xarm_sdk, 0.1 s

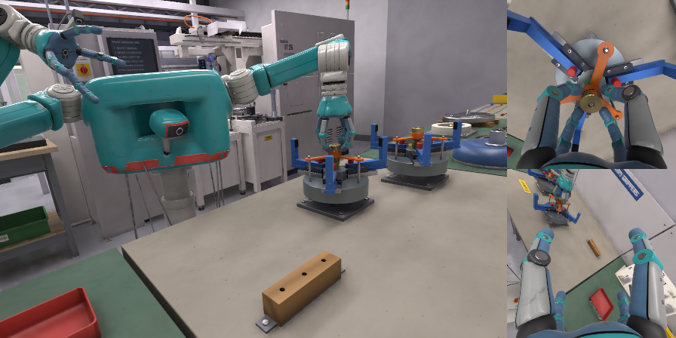R 368 -80 399, 40 79 -46, 85 -51 -15, 126, tips 0 -73 123, 72 0 123, 0 72 123, -72 0 123. L 363 452 168, 0 0 -100, -49 87 0, 39, tips 0 26 123, 26 0 123, 0 -26 123, -26 0 123. Base. Camera 1042 111 330, -95 17 -27, 20 98 -9
right.set_servo_cartesian([367.9, -79.8, 399.1, -162.1, -60.8, 43.2])
right.set_gripper_position(850)
right.move_thumb(0.0, -72.5, 123.2)
right.move_index(72.4, 0.0, 123.3)
right.move_middle(0.0, 72.4, 123.3)
right.move_ring(-72.4, 0.0, 123.3)
left.set_servo_cartesian([363.1, 451.6, 167.6, 179.8, 0.0, -150.6])
left.set_gripper_position(261)
left.move_thumb(0.0, 26.3, 123.4)
left.move_index(26.0, 0.0, 123.1)
left.move_middle(0.0, -25.8, 123.0)
left.move_ring(-26.0, 0.0, 123.0)
base.move(0.0, 0.0, 0.0)

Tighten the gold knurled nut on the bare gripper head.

right.set_servo_cartesian([367.8, -79.8, 399.2, -162.2, -60.9, 43.2])
left.set_servo_cartesian([362.7, 451.1, 167.5, 179.6, 0.0, -150.5])
left.set_gripper_position(262)
left.move_thumb(0.0, 26.0, 123.4)
left.move_index(25.9, 0.0, 123.5)
left.move_middle(0.0, -25.3, 123.0)
left.move_ring(-25.8, 0.0, 123.0)
